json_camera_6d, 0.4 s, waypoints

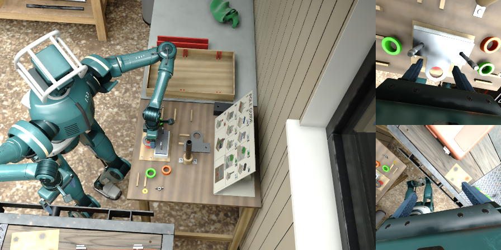R -451 258 1551, -4 54 84, -54 70 -47, 110. L -163 67 2091, -3 54 84, -6 84 -54, 73. Base. Camera 1871, 4 -54 -84
{"right": {"position": [-0.451, 0.258, 1.551], "rotation": [0.838, 0.475, -0.269, -0.544, 0.695, -0.470], "gripper": 0.110}, "left": {"position": [-0.163, 0.067, 2.091], "rotation": [0.998, 0.070, -0.006, -0.062, 0.840, -0.539], "gripper": 0.073}, "base": [0.000, 0.000, 0.000]}

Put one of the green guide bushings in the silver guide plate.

{"right": {"position": [-0.451, 0.258, 1.551], "rotation": [0.838, 0.475, -0.269, -0.544, 0.695, -0.470], "gripper": 0.110}, "left": {"position": [-0.164, 0.082, 2.024], "rotation": [0.999, 0.026, 0.024, -0.009, 0.844, -0.536], "gripper": 0.068}, "base": [0.000, 0.000, 0.000]}
